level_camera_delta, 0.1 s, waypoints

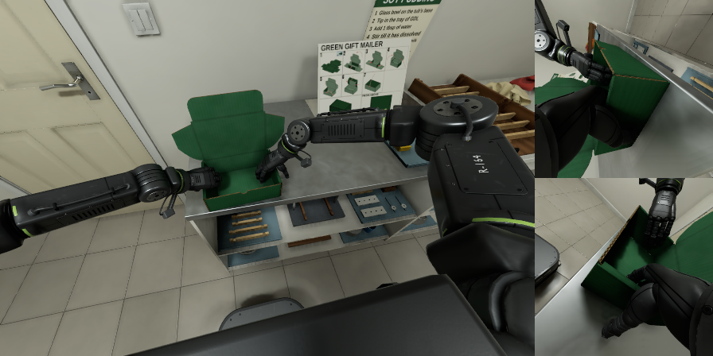R 22 514 402, 11 99 3, -99 11 -11, 78, tips 13 -5 105, 17 84 105, 4 86 105, -10 84 102, -23 84 88. L -192 503 365, -13 84 53, -97 0 -24, 28, tips 13 -21 104, 18 -62 105, 4 -60 105, -10 -56 102, -23 -58 92. Base. Head -12 52. Camera 534, 0 79 62, 100 0 0

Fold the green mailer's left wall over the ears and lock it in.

R500510499500500496502t500500500i500500500m500510500r500500500l500500500 L495501501503500501481t500494499i500507499m500506499r500503500l500503500 B500500501
